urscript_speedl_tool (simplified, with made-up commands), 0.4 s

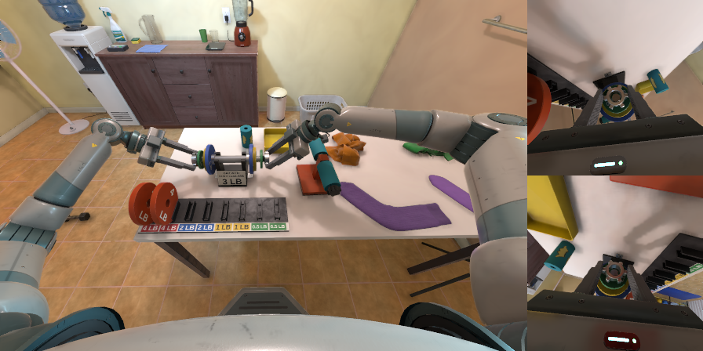R 23 484 483, -64 76 10, 2 14 -99, 57. L -271 488 479, 78 60 14, -1 -20 98, 57. Base. Camera 577, 0 77 64, 100 0 0

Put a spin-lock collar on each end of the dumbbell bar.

right: speedl(in_tool([0.000, 0.001, 0.002, -0.48, 0.00, 0.37]), a=5)
right: rq_move(161)
left: speedl(in_tool([0.002, 0.003, -0.001, -0.36, 0.00, 0.46]), a=5)
left: rq_move(161)
set_base([0.000, 0.000, 0.000])
